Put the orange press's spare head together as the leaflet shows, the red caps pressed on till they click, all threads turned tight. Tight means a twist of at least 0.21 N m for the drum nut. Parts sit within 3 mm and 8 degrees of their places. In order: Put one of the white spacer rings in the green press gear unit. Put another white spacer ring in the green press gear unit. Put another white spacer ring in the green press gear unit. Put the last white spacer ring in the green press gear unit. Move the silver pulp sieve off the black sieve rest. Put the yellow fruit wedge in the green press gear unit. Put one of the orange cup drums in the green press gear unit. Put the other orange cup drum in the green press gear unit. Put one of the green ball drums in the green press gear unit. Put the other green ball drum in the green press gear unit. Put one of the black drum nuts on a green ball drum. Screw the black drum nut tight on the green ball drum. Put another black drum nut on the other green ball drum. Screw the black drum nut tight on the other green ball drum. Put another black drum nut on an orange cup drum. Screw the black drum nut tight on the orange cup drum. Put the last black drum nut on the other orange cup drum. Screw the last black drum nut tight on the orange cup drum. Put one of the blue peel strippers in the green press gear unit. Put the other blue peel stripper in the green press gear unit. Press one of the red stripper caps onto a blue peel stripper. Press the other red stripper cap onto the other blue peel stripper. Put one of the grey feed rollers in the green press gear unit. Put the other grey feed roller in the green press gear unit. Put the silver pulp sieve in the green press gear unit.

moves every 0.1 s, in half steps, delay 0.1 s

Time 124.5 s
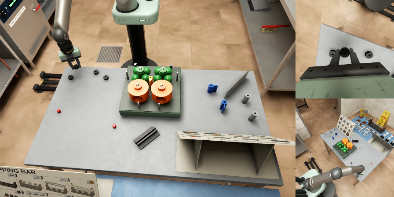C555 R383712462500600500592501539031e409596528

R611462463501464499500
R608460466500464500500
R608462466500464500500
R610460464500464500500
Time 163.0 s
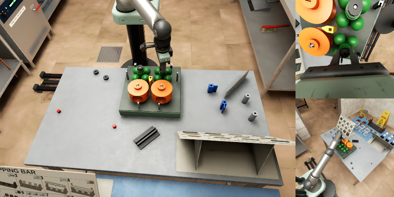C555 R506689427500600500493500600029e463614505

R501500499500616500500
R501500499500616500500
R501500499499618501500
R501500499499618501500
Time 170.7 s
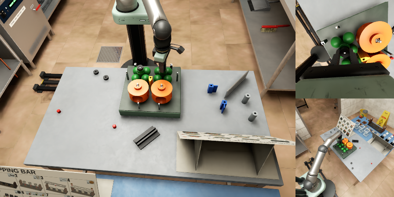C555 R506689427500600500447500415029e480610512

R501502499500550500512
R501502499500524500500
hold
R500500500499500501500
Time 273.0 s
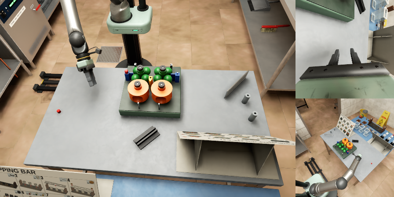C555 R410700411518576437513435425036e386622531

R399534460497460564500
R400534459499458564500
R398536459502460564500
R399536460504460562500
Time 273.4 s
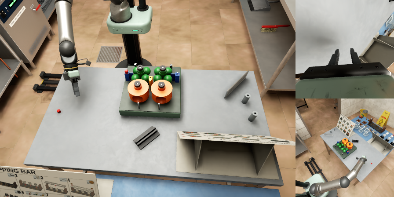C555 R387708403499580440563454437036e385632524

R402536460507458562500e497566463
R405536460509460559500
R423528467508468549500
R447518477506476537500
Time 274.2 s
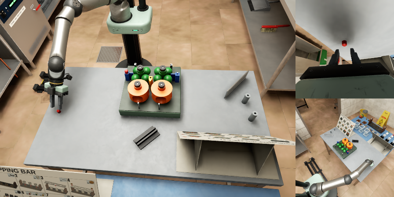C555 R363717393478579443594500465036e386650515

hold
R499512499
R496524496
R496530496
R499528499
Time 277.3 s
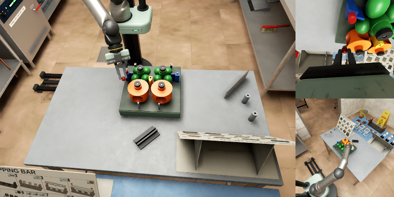C555 R460684412516579440596500526017e407617523

R622482527500478500500e541502484
R622492527500478500500e545508480
R623498525501478499500e548514477
R625500527500476500500e551518474
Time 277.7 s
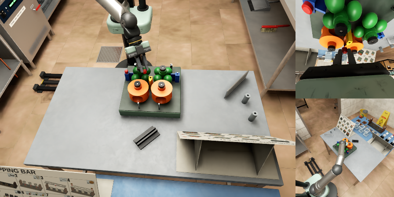C555 R491680418527579445590500544017e419618518

R623504528499476499500e553520474
R615520525499478499500e553526474
R604536523500480500500e552532472
R572548515500486500500e538530478
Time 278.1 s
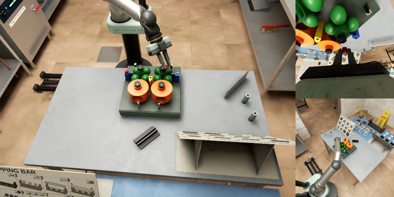C555 R514682423536579449582500558017e428622513

R538548509e521522484
R513530504e507512493
R504512501500498500500e503504497
hold
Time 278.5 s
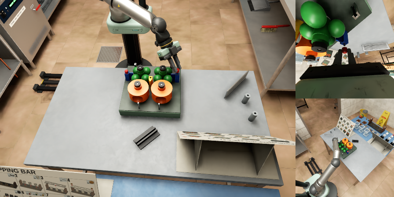C555 R525691425539579452578500563017e434627510

R500500500
hold
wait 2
R500506500
R500514500501502499500
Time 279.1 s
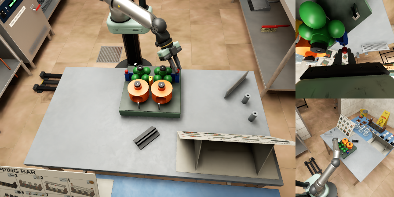C555 R525691425539579452577500563017e434627510

R500520500
R500520500500500500500
R500520500
R500518500
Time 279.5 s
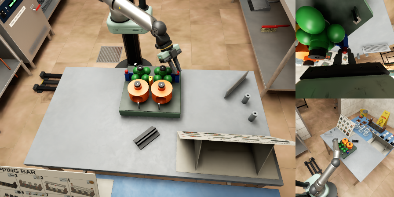C555 R525695425539579452578500563017e434628509

R500520500
R500516500
R500506500
R500496500
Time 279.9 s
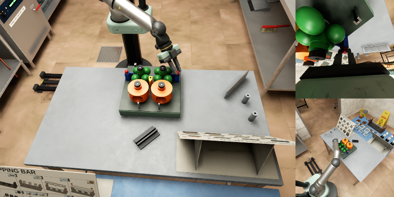C555 R525695425539578452578500563017e434628509

R500494500
hold
hold
R500494500499500499519
hold
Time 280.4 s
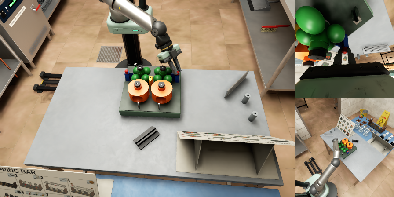C555 R525695425539579452578500563017e434628509

hold
hold
hold
hold
R500496500
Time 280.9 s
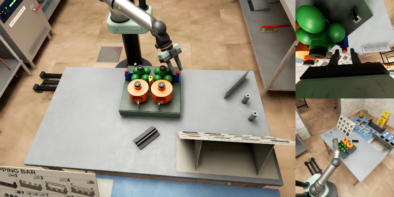C555 R525694425539578452578500563036e434627509

R500484500e499486499
R500466500e499470499
R500454500e500460500
R500454500e500460500
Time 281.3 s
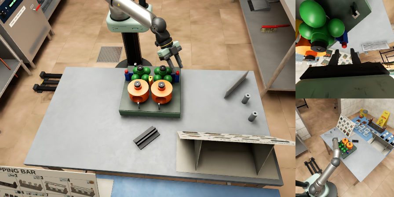C555 R525689425539578452578500563036e434624509

R500456500e500460500
R500464500e501462499
R500476500e503466497
hold
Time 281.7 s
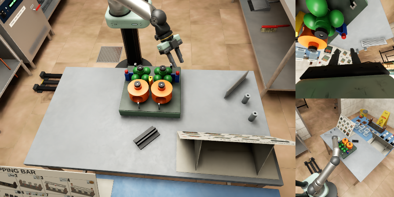C555 R525680425539578452578500563036e434615509

hold
hold
hold
hold
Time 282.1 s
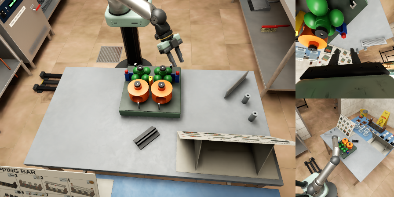C555 R525679425539579452578500563036e434613509

R500486500
R500476500500500500506
R499484501
hold
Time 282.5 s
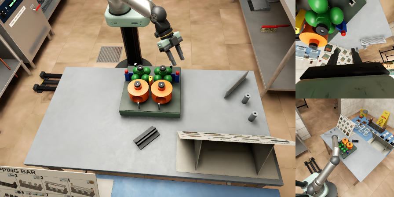C555 R525676425539579452578500563042e434612510

hold
hold
B500502500
B500507500
B500513500
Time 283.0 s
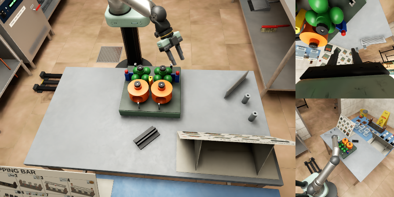C555 R525676425539578452578500563042e434612510

B500520500
B500527500
B500534500
B500540500
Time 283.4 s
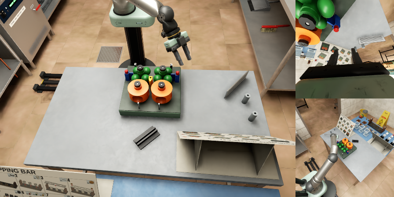C555 R535676424539578452578500563042e442612509

B499545500
B499549501
B500554501
B500559500
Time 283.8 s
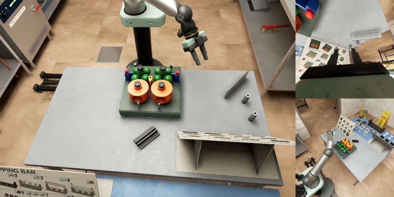C555 R559676422539579452578500563042e468612506

B500563500
B500566500
B500567500
B499569500
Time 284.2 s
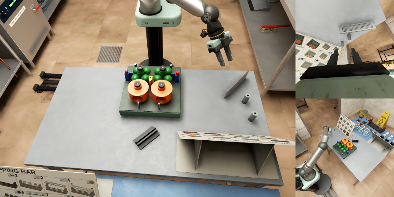C555 R584676419539579452578500563042e489612504

B499571501
B500571501
B500570500
B500570500
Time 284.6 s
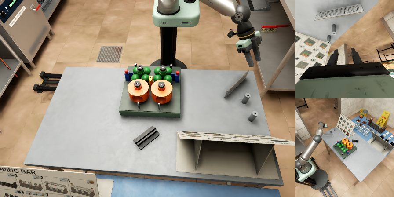C555 R619676416539579452578500563042e528612500

B500569500
B500566500
B500563500
B500559501
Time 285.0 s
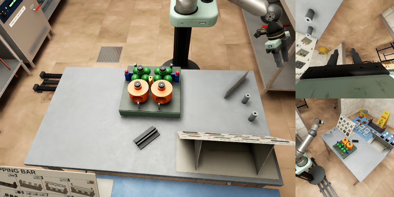C555 R649676413539579452578500563042e558612497

B500555501
B500550500
B500546500
B500540500
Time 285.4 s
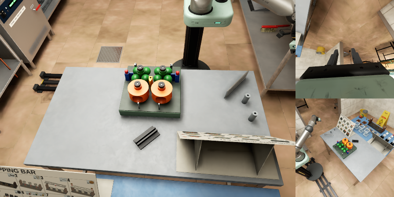C555 R672676410539579452577500563042e580612495

B500534500
B500527500
B500521500
B500514500
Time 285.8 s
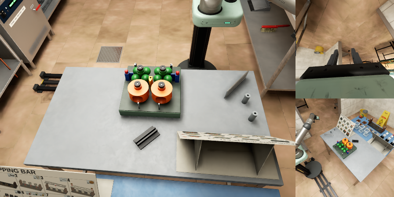C555 R684676409539579452577500563042e591612494

B500507500
hold
hold
hold
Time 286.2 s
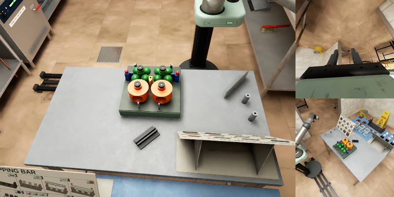C555 R686676409539579452578500563042e595612493

hold
R474510486503506500500
R443522470506512503500
R416532455509518503500
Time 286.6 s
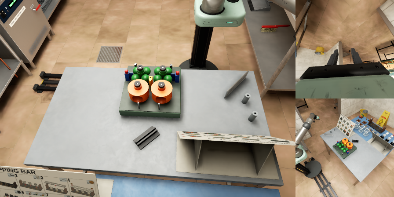C555 R680679406536580452580499560042e593613493

R402538446510524504500
R390544441510526504500e467532485
R389544439511526503500
R386544439510526504500
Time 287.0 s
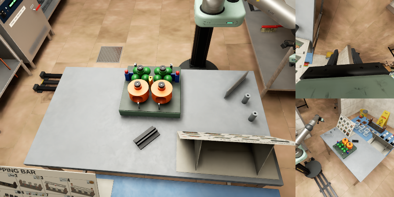C555 R657688393526584453590497543042e586619490

R387544441507526504500
R389546442507526504500
R389548442507526504500
R393546441507526504500e497558480
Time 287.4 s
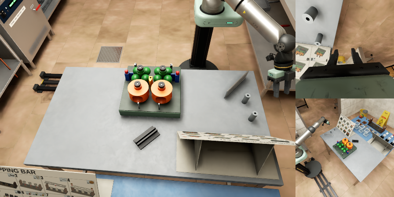C555 R632698381514588454597497525042e583628486

R396544443504526504500e500564477
R415538456504522504500
R439526468503516503500
R467514482500508503500
